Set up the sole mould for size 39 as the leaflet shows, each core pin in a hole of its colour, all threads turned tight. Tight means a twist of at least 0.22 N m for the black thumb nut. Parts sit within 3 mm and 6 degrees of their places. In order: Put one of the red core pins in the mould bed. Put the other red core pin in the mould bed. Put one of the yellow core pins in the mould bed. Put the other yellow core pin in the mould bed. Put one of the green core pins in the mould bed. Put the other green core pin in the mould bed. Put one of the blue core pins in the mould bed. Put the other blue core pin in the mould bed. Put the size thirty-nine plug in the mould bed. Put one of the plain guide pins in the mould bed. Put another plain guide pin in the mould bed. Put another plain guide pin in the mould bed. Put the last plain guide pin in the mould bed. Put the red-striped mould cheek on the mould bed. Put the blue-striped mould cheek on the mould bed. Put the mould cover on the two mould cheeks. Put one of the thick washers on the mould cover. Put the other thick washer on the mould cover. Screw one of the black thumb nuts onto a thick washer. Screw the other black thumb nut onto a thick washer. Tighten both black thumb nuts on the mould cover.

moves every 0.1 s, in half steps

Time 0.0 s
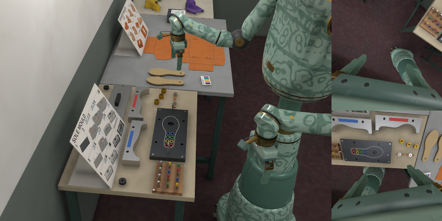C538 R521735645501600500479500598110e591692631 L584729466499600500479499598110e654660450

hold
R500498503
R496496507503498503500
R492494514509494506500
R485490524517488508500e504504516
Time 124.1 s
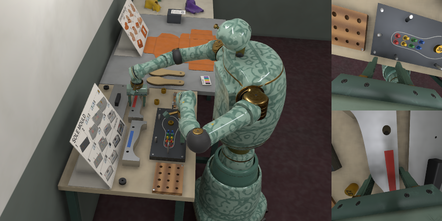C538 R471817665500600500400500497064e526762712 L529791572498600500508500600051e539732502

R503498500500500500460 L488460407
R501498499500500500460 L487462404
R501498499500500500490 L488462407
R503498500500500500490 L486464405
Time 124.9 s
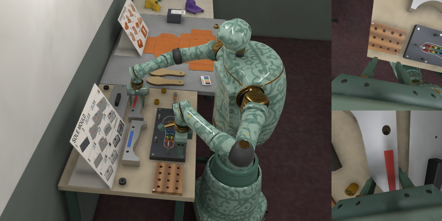C538 R471817666500600500400500497055e526762712 L524774530499600500508500600051e573724478

L489480422
L491498441
L495516465
L498526487
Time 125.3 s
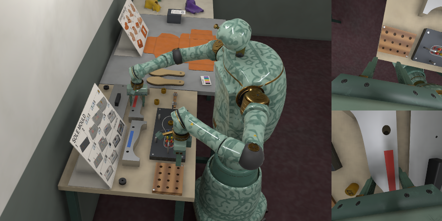C538 R471817666500600500400500497055e526762712 L522775520499600500508500600051e581725476

L500520497
hold
hold
hold
hold
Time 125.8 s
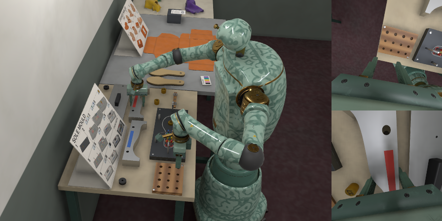C538 R471817666500600500400500497055e526762712 L522777519499600499508501600051e581725476

R499486499
R499470499
R497448492
R496432482
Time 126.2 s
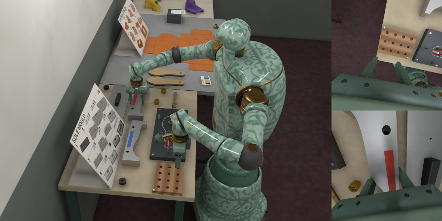C538 R471811665501600501400501497055e525760713 L522777519499600499508501600051e581725476

R492424465
R488434449
R486454428
R489470411
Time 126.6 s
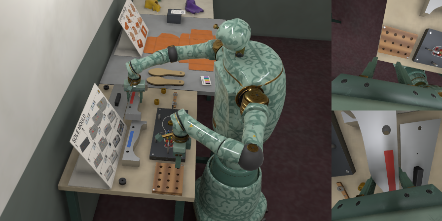C538 R468802652501600501400501497055e518755706 L522777519499600499508501600051e581725476

R497474402
R509476402e474502432
R523478405e479504438
R537480408e484496448
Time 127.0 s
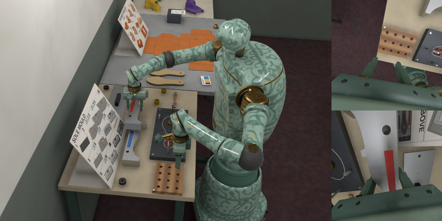C538 R471800631500600501400500497055e512755691 L522777519499600499508501600051e581725476

R551480416e487492459
R566480424e490492468
R577482438e493492479
R583482447499498499500e494490483
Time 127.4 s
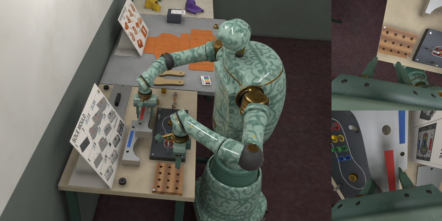C538 R486798615500600501400500497055e510754683 L522777519499600499508501600051e581725476

R582484459e496492487
R575484469e497492492
R562488479e497494494
R548492485e497496497
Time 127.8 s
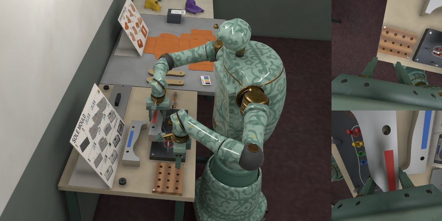C538 R501798609500600501400500497055e510753680 L522777519499600499508501600051e581725476

R530502493e500504500
R514506497e504508501
R507502498e503506503
R503494500e500498503
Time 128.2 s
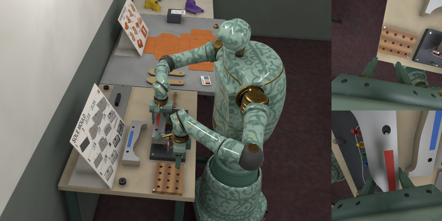C538 R504800609501600501400501497055e511755679 L522777519499600499508501600051e581725476

Re497494503
hold
hold
R501492501
R501496501
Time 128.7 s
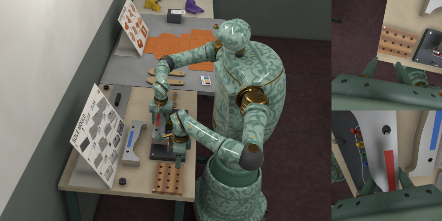C538 R504801609501600501400501497055e511755680 L522777519499600500508501600051e581725476

R501496501
R503494500
R503492500
hold
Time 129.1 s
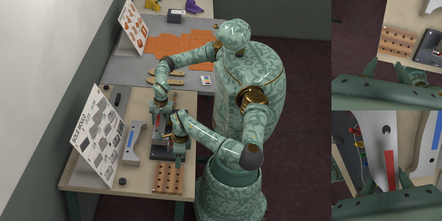C538 R504802609501600501400501497055e511756680 L522777519499600500508501600051e581725476

hold
R503490500496502501500
hold
R503494500
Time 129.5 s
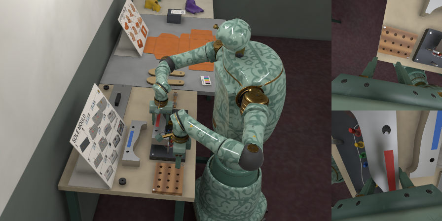C538 R504802609500600499400500497055e511757681 L522777519499600500508501600051e581725476

R500498500
R501496499
R503492500
hold
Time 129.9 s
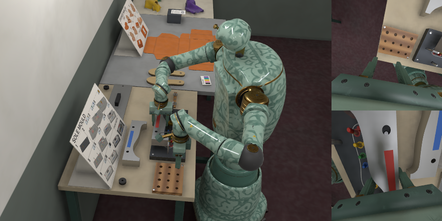C538 R504804609500600500400500497055e512758680 L522777519499600500508501600051e581725476

hold
R501498499
R501506499
R503512500
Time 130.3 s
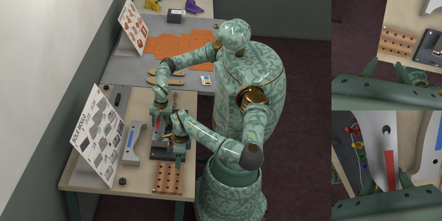C538 R504806609500600499400500497055e512759680 L522777519499600500508501600051e581725476

R501512501
R503508500
R501502499
R503498500
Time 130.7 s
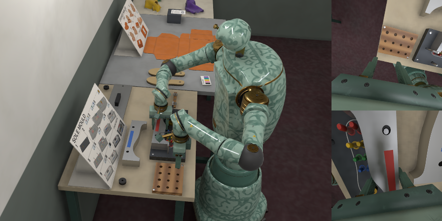C538 R504810609500600499400500497055e514762680 L522777519499600500508501600051e581725476

R503494500
R503492500
hold
hold
R500502500499500501510 L493494513500506500500
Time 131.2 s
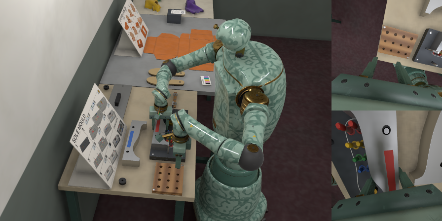C538 R504811609500600500400500497056e514762680 L522777520499600500508501600051e581725476

L482494527500512500515
R501502501 L465506544500522500500
R501496501 L451518561500536500500
R501476501 L442524574500550500500
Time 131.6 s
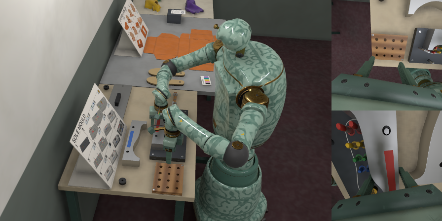C538 R504810609500600499400500497065e514763680 L513779531499600499530501595066e568726480

R501452504 L437526581500560500500
R500428514 L435526584500566500500
R499414527 L435526584500570503500e419540566
R495422548 L436528583500574503500e426542570
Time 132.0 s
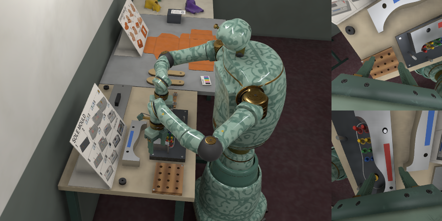C538 R503794613499600499400499497065e510751684 L498785549500600499573501568066e548732493

R491440569501500499500 L436528583501576501500e432538576
R488458586 L435528584501574501500e439538583
R487468599 L436528583499572501500e446538590
R487472605 L435526581500568503500
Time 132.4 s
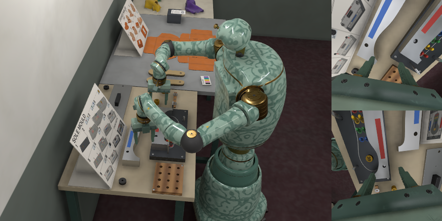C538 R500785632500600499400499497065e512744700 L483792567500600499598500519066e534741511

R487472605 L435526581500562503500
R487472605e546484584 L439526577500552503500
R487472608e552488579 L446526567500540503500
R487474605 L462526544500524503500
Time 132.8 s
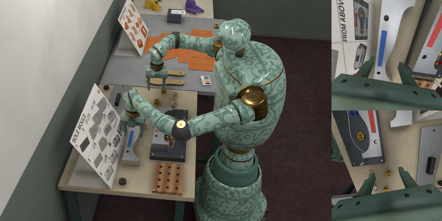C538 R496779655500600499400499497065e522740719 L470798583500600499599500483066e526746533

R487472605 L479522524500512503500
R487472605 L492514509
R487472602 L499504501500502503500
R487474602501498499500
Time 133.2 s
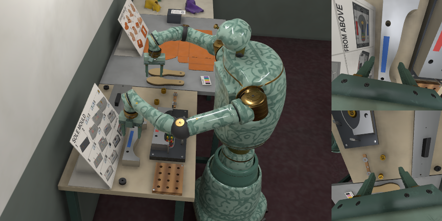C538 R493773678500600499400500497065e535735733 L469801585499600499598501479066e525748538

R487480596
R491498578
R494520555
R496534530
